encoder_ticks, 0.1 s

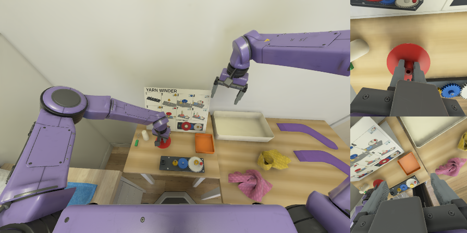R joints 150 27 29 94 116 87 -151, 520 -225 363, 0 0 -100, -42 -91 0, 94. L joints 105 17 45 98 86 57 -142, 462 75 63, 1 0 -100, -31 -95 0, 20. Torso joints 839. Base. Head 0 52. Camera 125 0 728, 62 0 -79, 0 -100 0
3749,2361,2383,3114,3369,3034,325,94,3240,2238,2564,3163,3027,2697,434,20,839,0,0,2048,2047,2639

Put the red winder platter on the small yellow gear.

3749,2360,2383,3114,3369,3033,326,94,3304,2223,2597,3272,3017,2723,535,0,839,0,0,2048,2048,2639
